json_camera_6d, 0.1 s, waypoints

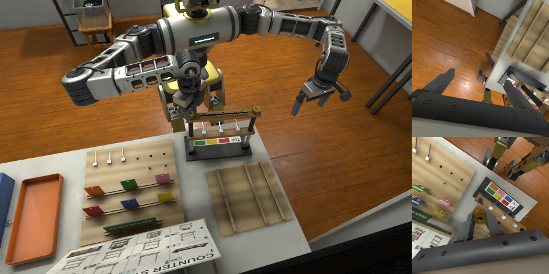R -53 -81 811, -3 56 83, 54 -69 49, 27. L 376 -108 868, -3 56 83, -92 31 -24, 110. Base. Camera 898, 3 -56 -83
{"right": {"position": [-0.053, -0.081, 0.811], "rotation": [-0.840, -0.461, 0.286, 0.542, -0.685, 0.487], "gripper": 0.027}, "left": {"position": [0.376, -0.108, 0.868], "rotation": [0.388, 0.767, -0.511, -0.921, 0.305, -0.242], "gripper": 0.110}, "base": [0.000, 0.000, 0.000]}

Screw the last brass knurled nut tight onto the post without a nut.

{"right": {"position": [-0.053, -0.081, 0.811], "rotation": [-0.113, -0.822, 0.559, 0.993, -0.077, 0.087], "gripper": 0.019}, "left": {"position": [0.376, -0.108, 0.868], "rotation": [0.388, 0.767, -0.511, -0.921, 0.305, -0.242], "gripper": 0.110}, "base": [0.000, 0.000, 0.000]}
